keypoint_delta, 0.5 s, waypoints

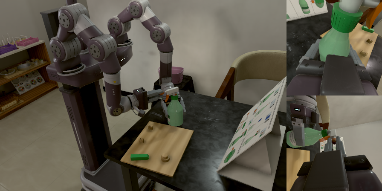R 26 541 953, 92 1 40, 1 -100 -1, 14. L 99 673 975, 13 37 -92, -99 -1 -15, 81. Base. Camera 1488, -5 49 87, 100 10 0

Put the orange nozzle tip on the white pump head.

R513500504500486501500515501 L500500500510500502490500499 B500500500
